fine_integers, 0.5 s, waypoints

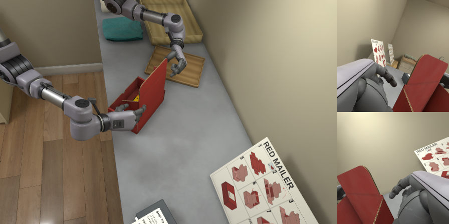R 588 -91 200, -13 88 -46, 95 25 20, 37, tips 15 11 124, 24 82 126, 5 44 74, -11 40 66, -27 37 60. L 589 152 200, -12 -88 -46, -95 24 -20, 37, tips 15 -11 125, 24 -82 126, 5 -44 74, -11 -40 66, -27 -38 60. Base. Camera 914 -581 986, -21 56 -80, 85 51 12
58765,-9144,19960,-12419,-18302,-9887,3741,1501,1056,12429,2369,8226,12583,500,4367,7444,-1128,3996,6641,-2697,3729,5976,58918,15183,19988,12493,-18294,9929,3695,1457,-1080,12453,2363,-8170,12577,500,-4381,7402,-1132,-4032,6606,-2707,-3774,5970,0,0,0

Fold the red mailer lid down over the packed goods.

59540,-8956,21566,-10810,-21409,-12598,3724,1505,1084,12431,2324,8251,12582,500,4369,7455,-1146,3995,6652,-2723,3723,5985,59575,15032,21653,10851,-21371,12650,3718,1475,-1079,12454,2325,-8165,12577,500,-4382,7413,-1136,-4031,6617,-2710,-3773,5979,-2,-24,-4
